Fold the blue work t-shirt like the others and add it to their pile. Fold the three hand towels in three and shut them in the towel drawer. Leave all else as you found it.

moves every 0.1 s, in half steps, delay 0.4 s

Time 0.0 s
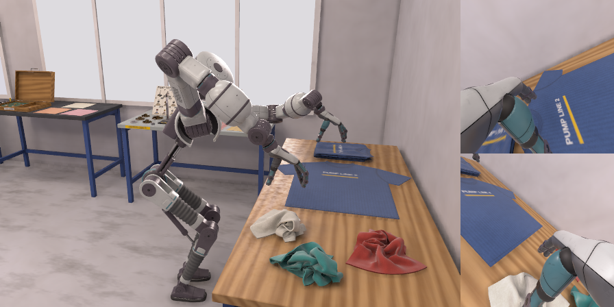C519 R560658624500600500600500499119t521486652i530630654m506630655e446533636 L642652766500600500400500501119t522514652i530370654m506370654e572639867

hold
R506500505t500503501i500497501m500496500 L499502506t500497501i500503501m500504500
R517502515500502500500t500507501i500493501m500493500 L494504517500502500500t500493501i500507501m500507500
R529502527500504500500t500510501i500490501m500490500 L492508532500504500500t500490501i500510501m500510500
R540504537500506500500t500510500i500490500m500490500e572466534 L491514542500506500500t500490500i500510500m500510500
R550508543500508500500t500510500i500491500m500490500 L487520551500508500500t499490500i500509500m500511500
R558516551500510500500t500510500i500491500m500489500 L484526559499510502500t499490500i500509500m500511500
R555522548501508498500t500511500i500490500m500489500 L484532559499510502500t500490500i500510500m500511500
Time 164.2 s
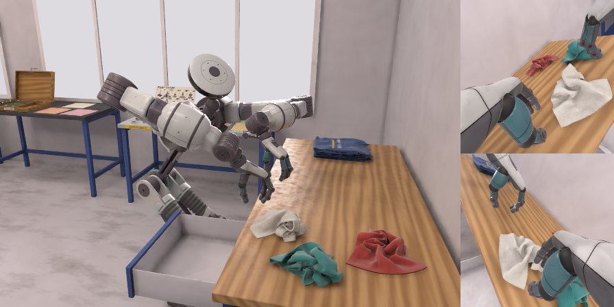C519 R525660588501600500596499526044t521526653i530590654m506590654e399561597 L551661650500600500418500557045t521474653i530410655m506410654e597605760

R526496510508502482500e490528489
R529494509509504480500e491532487
R532494508510506478500e489536486
R536492508511506476500e488540483
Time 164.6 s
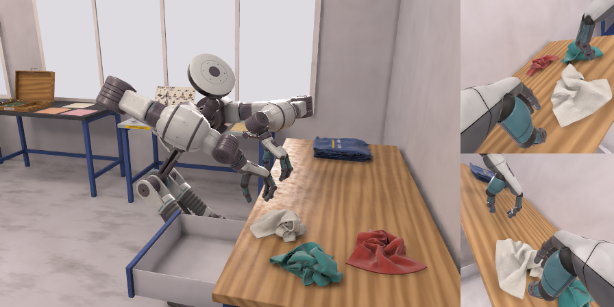C519 R528659590508600505596491525044t521526653i530590654m506590654e398563596 L551661650500600500418500557045t521474653i530410655m506410654e597605760

R538492504512508475500e491544482
R538494498512512475500e489548481
R538496494512516475500e489554481
R537498491511518476500e491556481
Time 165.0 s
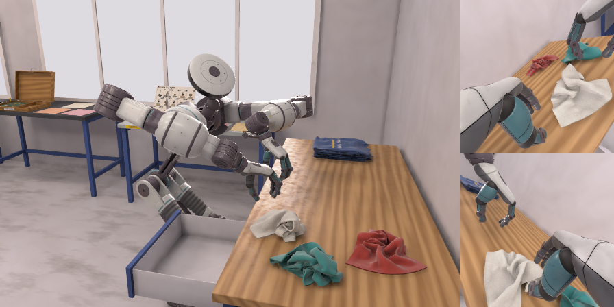C519 R536658592523597511594475521044t521526653i530590654m506590654e396569593 L551661650500600500418500557045t521474653i530410655m506410654e597605760

R536502488512520479500e494562480
R534508485510522483500e496564480
R531516481511524485500e498566481
R528526482511524490500
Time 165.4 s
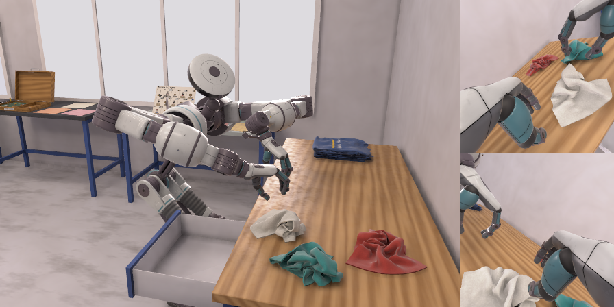C519 R545656592542589516589456509044t521526653i530590654m506590654e394579589 L551661650500600500418500557045t521474653i530410655m506410654e597605760

R525538485511524496500
R520546490512524503500e508570484
R517556497514522509500e509574485
R514566509514520513500e516576485
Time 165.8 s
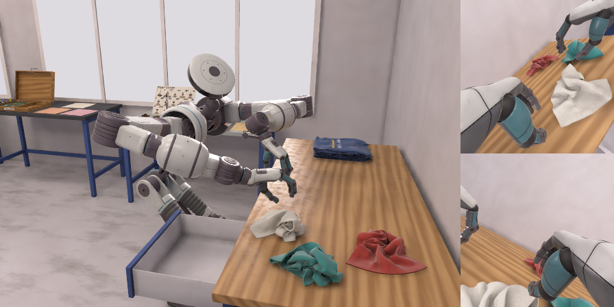C519 R553659588556582515583446488044t521526653i530590654m506590654e394595584 L551661650500600500418500557045t521474653i530410655m506410654e597605760

R508572517514514518500e515572487
R501568521510508522500e516562490
R495560520503502526500e517548492
R486544511494496526500e510528493
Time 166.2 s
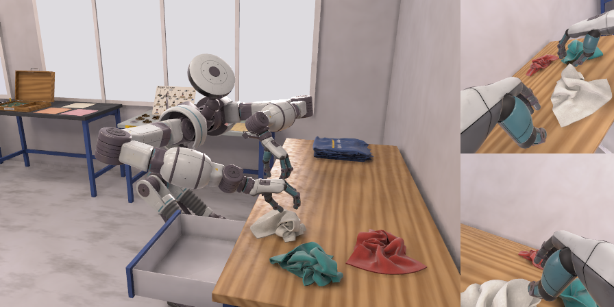C519 R557671587553583515582453469044t521526653i530590654m506590654e396610581 L551661650500600500418500557045t521474653i530410655m506410654e597605760

R479524497488492525500e502510496
R473510487485488524500
R470500484484484521500
R470496484484482519500e495494502 Le499500502
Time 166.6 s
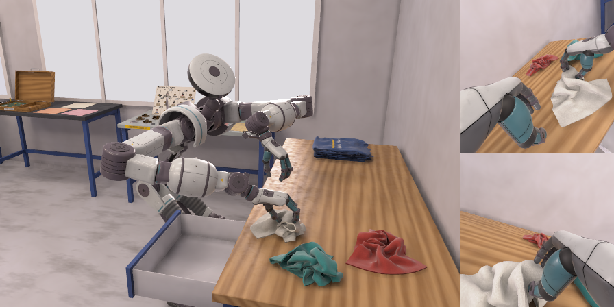C519 R555684590538591516589469466044t521526653i530590654m506590654e399621579 L551661650500600500418500557045t521474653i530410655m506410654e597605760

R468492487485480517500e492498503 Le499500502
R468490492488478516500
R469490495491476515500
R470490499491476514500
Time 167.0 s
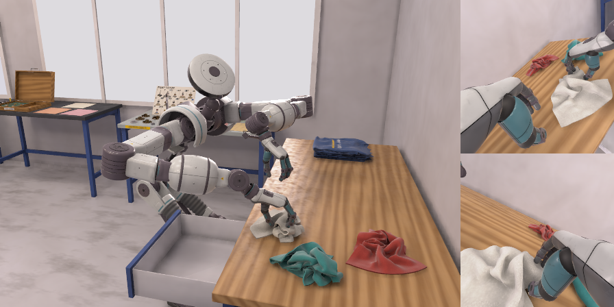C519 R548686587522597508596481479044t521526653i530590654m506590654e399619579 L551661650500600500418500557045t521474653i530410655m506410654e597605760

R471486500494476513500
R472484502495476511500i499500501e496500500
R476486504496476509500e496504500
R477484507497476507500e497500501
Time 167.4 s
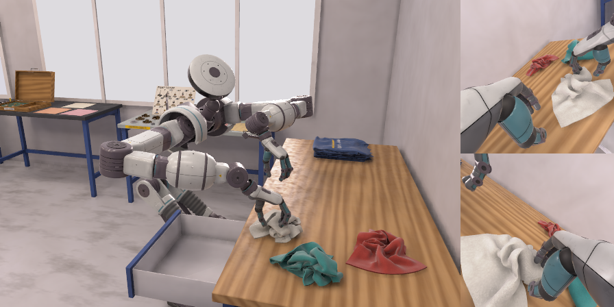C519 R541684586510599503599490497044t521526653i530590654m506590654e397617580 L551661650500600500418500557045t521474653i530410655m506410654e597605760

R479486508499478506500i500500499e497498501
R481486507500480504500e497500501
R484488506500482504500e497500501
R487488505499484502500e496502500
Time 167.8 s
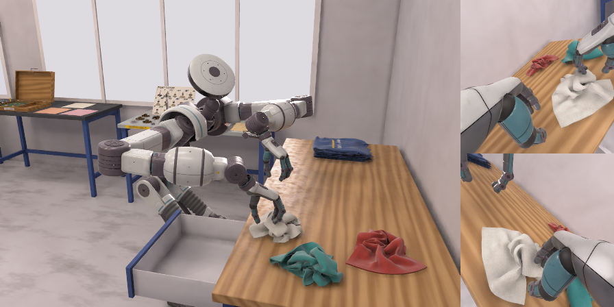C519 R535681586504600500599496513044t521526653i529591655m506590654e395617581 L551661650500600500418500557045t521474653i530410655m506410654e597605760

R489490506499486502500
R491490505502488501500
R492494503502490501500
R495494502500494500500
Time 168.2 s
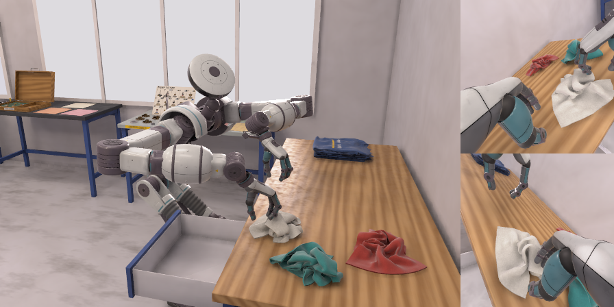C519 R531678588501600500596500529044t521526653i529591654m506590654e394616581 L551661650500600500418500557045t521474653i530410655m506410654e597605760

hold
hold
hold
R500502500 L501506494
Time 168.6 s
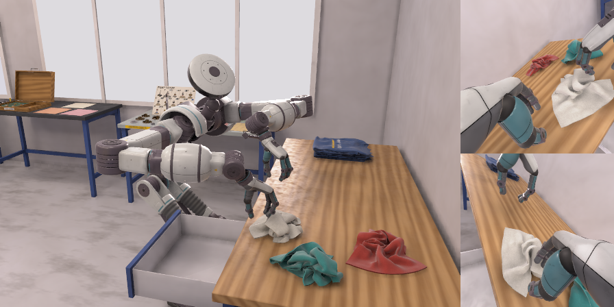C519 R529676589501600500593500536044t521526653i529591654m506590654e394616581 L551661650500600500418500557045t521474653i530410655m506410654e597605760

R500504500499498502500 L500514487
R500508500 L499522479
R502510501 L499530473
R502516501 L500538467
R501520503502498501500 L500544467
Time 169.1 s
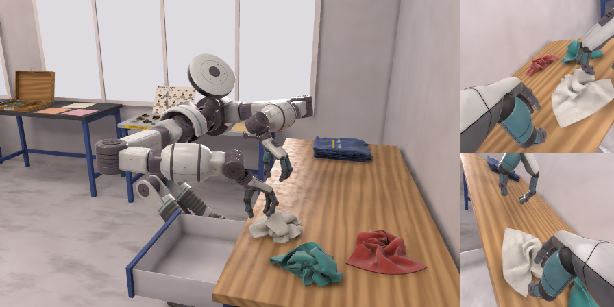C519 R529676589500600500593500536044t521526653i529591654m506590654e394616581 L552662650500600500418500557045t521474653i530410655m506410654e597605760

R501524503 L499550469
R502526501 L499552473e495526478
R502526501501498498500 L501552478e494524480
R502528501 L499550484498500499500e496528485
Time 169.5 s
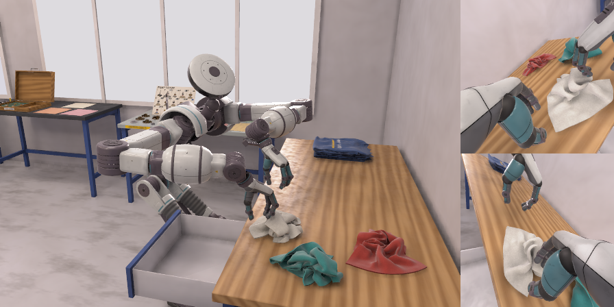C519 R529679590499600500593501538044t521526653i529591654m506590654e395617581 L551670643500600501418500557045t521474653i530410655m506410654e596611753

R502530501501500498500 L499548488496500498500e499528493
R502528501502500496500 L500544491497500496500
R499524502 L500538496497500496500
R498522499499500497500 L499530497
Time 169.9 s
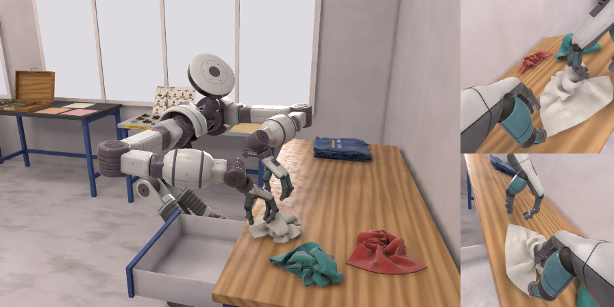C519 R530685590500600501592500539044t521526653i529591654m506590654e396618581 L551682637500600501418500557045t521474653i530410655m506410654e595617748

R500518500 L498524499
R499512502501500498500 L498518499498500499500
R500506500 L500508500
hold
